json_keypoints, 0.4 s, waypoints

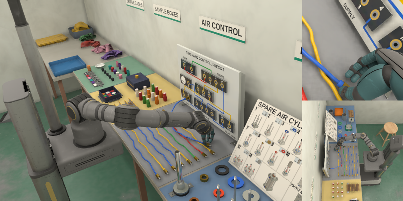R 556 -186 18, -3 4 -100, 90 43 -1, 18, tips 13 24 104, 18 54 105, 4 55 105. Base. Camera -78 -1128 881, 33 82 -48, 89 -43 -12
{"arm": {"points": [559.8, -191.0, 138.2, 539.2, -194.4, 18.5, 573.4, -178.4, 18.2], "thumb": [12.9, 24.0, 104.4], "index": [17.9, 53.8, 105.1], "middle": [3.7, 55.0, 104.9]}, "base": [0.0, 0.0, 0.000]}

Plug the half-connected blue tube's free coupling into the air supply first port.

{"arm": {"points": [564.0, -188.2, 126.6, 543.1, -191.9, 7.0, 578.2, -175.4, 6.6], "thumb": [13.0, 23.3, 104.6], "index": [17.9, 54.5, 105.1], "middle": [3.7, 55.4, 104.9]}, "base": [0.0, -0.1, 0.000]}
